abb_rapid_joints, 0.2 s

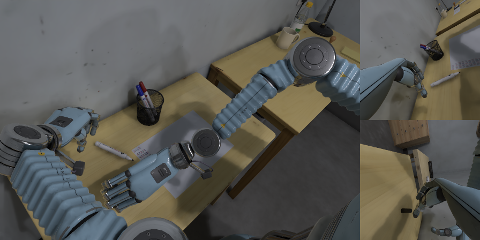R joints 111 14 -111 85 0 -16 68, 528 294 73, 64 8 -77, -13 99 0, 40, tips 16 61 127, 25 117 127, 6 117 127, -11 118 122, -27 121 106. L joints 78 62 -71 42 -40 61 106, 694 302 104, 0 0 -100, -58 81 0, 40, tips 16 -61 127, 25 -117 127, 6 -117 127, -11 -118 122, -28 -121 106. Torso joints 290. Camera 320 438 665, 36 -54 -76, -68 -71 18
T_ROB_R: MoveAbsJ [110.9,13.8,-110.8,84.6,-0.5,-16.4,67.7], vmax, fine, tool0;
T_ROB_R: g_MoveTo 39.9;
T_ROB_R: Set_thumb [16.2,60.8,127.3];
T_ROB_R: Set_index [24.8,117.0,127.3];
T_ROB_R: Set_middle [6.4,117.4,127.0];
T_ROB_R: Set_ring [-11.2,118.4,122.4];
T_ROB_R: Set_little [-27.2,120.5,106.1];
T_ROB_L: MoveAbsJ [77.8,61.9,-70.9,41.9,-39.6,61.3,105.9], vmax, fine, tool0;
T_ROB_L: g_MoveTo 39.9;
T_ROB_L: Set_thumb [16.4,-60.9,127.3];
T_ROB_L: Set_index [24.8,-117.2,127.3];
T_ROB_L: Set_middle [6.4,-117.4,127.3];
T_ROB_L: Set_ring [-11.2,-118.4,122.4];
T_ROB_L: Set_little [-27.6,-120.7,106.1];
Set_torso [289.7];

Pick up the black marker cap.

T_ROB_R: MoveAbsJ [108.7,12.8,-110.6,81.9,-1.5,-15.3,67.1], vmax, fine, tool0;
T_ROB_R: g_MoveTo 38.0;
T_ROB_R: Set_thumb [16.2,63.3,127.3];
T_ROB_R: Set_index [24.8,115.6,127.4];
T_ROB_R: Set_middle [6.4,116.5,127.0];
T_ROB_R: Set_ring [-11.2,114.4,122.4];
T_ROB_R: Set_little [-27.2,116.5,106.1];
T_ROB_L: MoveAbsJ [77.9,61.8,-70.9,41.7,-39.6,61.4,105.8], vmax, fine, tool0;
T_ROB_L: g_MoveTo 39.8;
T_ROB_L: Set_thumb [16.3,-61.2,127.3];
T_ROB_L: Set_index [24.8,-117.1,127.4];
T_ROB_L: Set_middle [6.4,-117.6,127.3];
T_ROB_L: Set_ring [-11.2,-118.2,122.4];
T_ROB_L: Set_little [-27.6,-120.6,106.1];
